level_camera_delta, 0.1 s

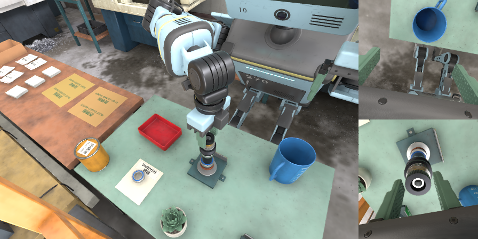R 40 429 312, 0 100 0, 67 0 74, 45. L 330 319 302, 0 100 0, -80 0 59, 110. Base. Camera 625, -7 74 66, 100 9 0

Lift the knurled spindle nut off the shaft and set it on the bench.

R500500500500517500460 L500500500 B500500500
